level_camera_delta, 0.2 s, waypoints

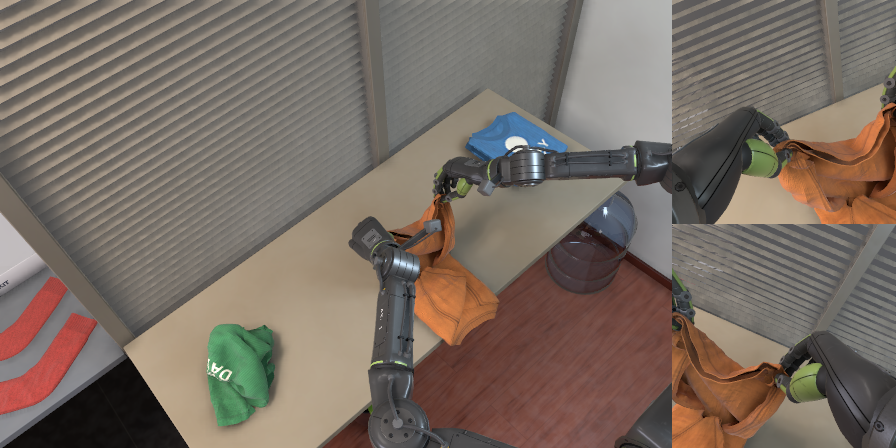R 116 1094 886, -41 91 -4, -62 -25 74, 0, tips 16 45 122, 20 59 125, 4 59 125, -12 53 122, -28 55 109. L -28 1088 774, 11 91 41, 61 26 -75, 0, tips 16 -47 121, 21 -60 126, 4 -60 124, -13 -55 121, -27 -57 109. Base. Camera 1290, -9 79 60, 99 12 0

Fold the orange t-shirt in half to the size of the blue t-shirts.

R501500500500500500500t502520490i500484494m500494498r500500500l500500500 L500499499500500501500t502482491i499516494m500505497r500500500l500500500 B500500500
